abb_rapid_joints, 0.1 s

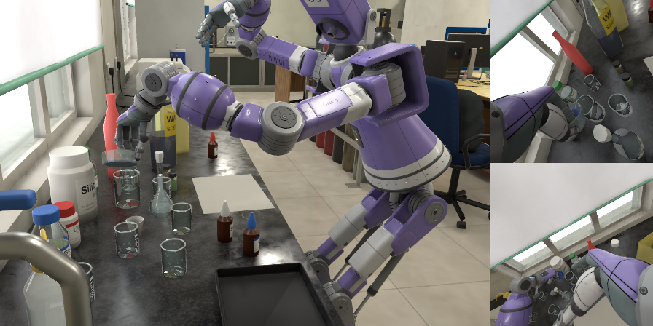R joints 133 45 -51 118 -93 92 -53, 459 -52 1266, 17 80 -57, 86 -41 -32, 96, tips 15 -12 123, 21 106 124, 4 106 125, -13 107 122. L joints 101 23 -43 63 62 -78 -31, 690 137 970, 12 14 -98, -60 80 4, 0, tips 18 -40 124, 21 -54 126, 5 -48 122, -13 -51 122. Torso joints 384. Camera 591 1204 1302, -16 -93 -32, -99 16 2
T_ROB_R: MoveAbsJ [132.9,45.0,-50.7,118.2,-93.2,92.1,-53.2], vmax, fine, tool0;
T_ROB_R: g_MoveTo 96.0;
T_ROB_R: Set_thumb [14.9,-12.0,123.1];
T_ROB_R: Set_index [21.1,105.6,124.2];
T_ROB_R: Set_middle [3.9,106.3,125.3];
T_ROB_R: Set_ring [-12.6,106.7,121.6];
T_ROB_L: MoveAbsJ [100.6,22.8,-43.3,63.2,62.0,-78.3,-30.7], vmax, fine, tool0;
T_ROB_L: g_MoveTo 0.0;
T_ROB_L: Set_thumb [17.8,-39.9,123.7];
T_ROB_L: Set_index [21.3,-53.7,126.5];
T_ROB_L: Set_middle [5.3,-48.3,122.2];
T_ROB_L: Set_ring [-13.3,-50.7,121.9];
Set_torso [384.5];

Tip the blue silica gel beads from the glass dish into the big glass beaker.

T_ROB_R: MoveAbsJ [132.9,45.0,-50.7,118.2,-93.2,92.0,-53.2], vmax, fine, tool0;
T_ROB_L: MoveAbsJ [102.6,21.2,-46.9,63.7,57.6,-80.3,-29.0], vmax, fine, tool0;
T_ROB_L: Set_thumb [20.7,-77.2,102.8];
T_ROB_L: Set_index [18.2,-26.7,112.4];
T_ROB_L: Set_middle [5.1,-42.8,119.1];
T_ROB_L: Set_ring [-11.9,-44.0,118.6];
